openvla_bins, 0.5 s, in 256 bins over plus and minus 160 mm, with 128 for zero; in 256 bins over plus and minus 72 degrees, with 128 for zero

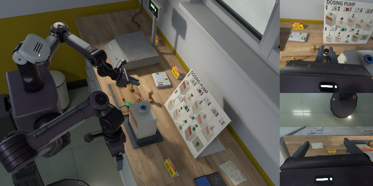R -100 240 1125, -3 72 70, -41 -65 64, 110. L -16 -59 1633, 80 29 53, 23 67 -71, 15. Base. Camera 2248, 3 -71 -70

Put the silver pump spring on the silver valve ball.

128 128 128 128 128 128 255 146 181 53 130 146 137 1 128 128 128
